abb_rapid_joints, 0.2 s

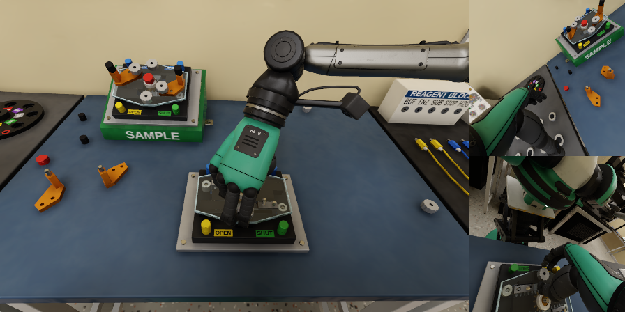R joints 125 53 -112 114 140 -76 -88, 367 -113 72, -2 2 -100, -73 68 3, 29, tips 14 24 124, 24 68 125, 7 68 125, -10 43 56, -22 42 51. L joints 56 84 -23 116 82 -76 20, 496 346 154, 0 0 -100, -99 17 0, 96, tips 15 12 123, 21 -106 124, 4 -106 125, -13 -107 122, -28 -104 102. Torso joints 180. Base. Head -16 32. Camera 176 -24 378, 69 -23 -69, -26 -96 6
T_ROB_R: MoveAbsJ [124.7,52.6,-112.2,113.6,140.2,-76.3,-87.5], vmax, fine, tool0;
T_ROB_R: g_MoveTo 28.8;
T_ROB_R: Set_thumb [14.0,23.9,124.3];
T_ROB_R: Set_index [23.7,67.7,124.9];
T_ROB_R: Set_middle [6.5,67.9,124.9];
T_ROB_R: Set_ring [-10.4,42.6,56.0];
T_ROB_R: Set_little [-21.9,41.8,51.1];
T_ROB_L: MoveAbsJ [55.8,83.6,-22.9,116.5,82.3,-76.4,20.5], vmax, fine, tool0;
T_ROB_L: g_MoveTo 96.0;
T_ROB_L: Set_thumb [15.0,12.1,123.0];
T_ROB_L: Set_index [21.1,-105.7,124.2];
T_ROB_L: Set_middle [3.9,-106.4,125.5];
T_ROB_L: Set_ring [-12.5,-106.9,121.5];
T_ROB_L: Set_little [-28.1,-104.4,102.2];
Set_torso [180.0];
Set_base [0.0,0.0,0.0];
Set_head [-15.6,31.9];

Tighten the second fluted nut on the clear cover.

T_ROB_R: MoveAbsJ [122.1,40.6,-109.6,105.9,139.6,-92.9,-109.7], vmax, fine, tool0;
T_ROB_R: g_MoveTo 29.7;
T_ROB_R: Set_thumb [14.1,23.5,124.5];
T_ROB_R: Set_index [23.7,68.7,124.9];
T_ROB_R: Set_middle [6.5,68.0,124.9];
T_ROB_R: Set_ring [-10.4,40.6,62.0];
T_ROB_R: Set_little [-20.9,39.8,56.1];
T_ROB_L: MoveAbsJ [55.9,83.7,-22.8,116.5,82.5,-76.4,20.5], vmax, fine, tool0;
T_ROB_L: Set_thumb [15.0,12.0,123.1];
T_ROB_L: Set_middle [3.9,-106.3,125.5];
Set_head [-15.8,31.9];
